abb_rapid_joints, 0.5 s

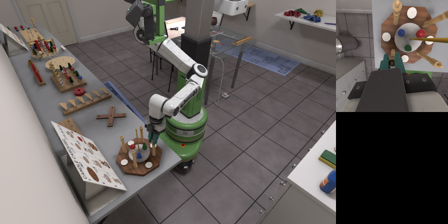R joints -120 62 94 102 -62 -77 4, 574 395 916, 25 6 -97, 23 -97 0, 18. Torso joints 515. Base. Camera 952 977 1718, -48 -58 -66, -78 63 1
MoveAbsJ [-119.6,61.7,94.1,101.6,-61.8,-77.5,4.3], vmax, fine, tool0;
g_MoveTo 17.8;
Set_torso [515.4];
Set_base [0.0,0.0,0.0];

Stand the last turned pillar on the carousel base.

MoveAbsJ [-119.5,60.6,95.1,100.4,-60.6,-76.5,4.9], vmax, fine, tool0;
g_MoveTo 0.0;
Set_base [0.0,0.1,0.0];
